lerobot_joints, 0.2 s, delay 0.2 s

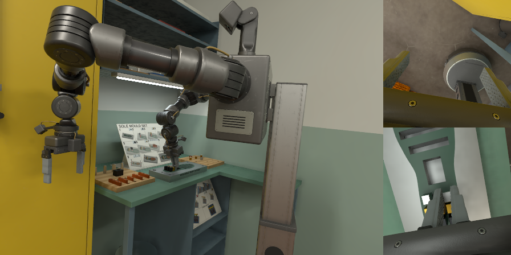R joints 90 30 -127 105 -74 -9 91, 440 -343 66, -10 -33 -94, -96 29 0, 12. L joints 102 45 -118 100 -69 5 143, 519 362 170, 0 0 -100, 0 -100 0, 110. Torso joints 866. Base. Camera -79 934 409, 32 -94 -9, -94 -33 8
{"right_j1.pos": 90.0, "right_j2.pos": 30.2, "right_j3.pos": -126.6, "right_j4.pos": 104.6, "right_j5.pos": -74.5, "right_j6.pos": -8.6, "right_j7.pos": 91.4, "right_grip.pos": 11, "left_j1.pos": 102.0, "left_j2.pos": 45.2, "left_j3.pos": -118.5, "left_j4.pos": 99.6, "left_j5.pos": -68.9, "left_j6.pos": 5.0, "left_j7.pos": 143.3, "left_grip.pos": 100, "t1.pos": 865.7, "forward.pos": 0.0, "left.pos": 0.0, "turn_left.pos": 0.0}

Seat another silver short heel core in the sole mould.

{"right_j1.pos": 89.0, "right_j2.pos": 30.1, "right_j3.pos": -126.8, "right_j4.pos": 103.6, "right_j5.pos": -73.8, "right_j6.pos": -9.4, "right_j7.pos": 90.8, "right_grip.pos": 0, "left_j1.pos": 102.0, "left_j2.pos": 45.2, "left_j3.pos": -118.5, "left_j4.pos": 99.6, "left_j5.pos": -68.9, "left_j6.pos": 5.0, "left_j7.pos": 143.3, "left_grip.pos": 100, "t1.pos": 865.8, "forward.pos": 0.0, "left.pos": 0.0, "turn_left.pos": 0.0}
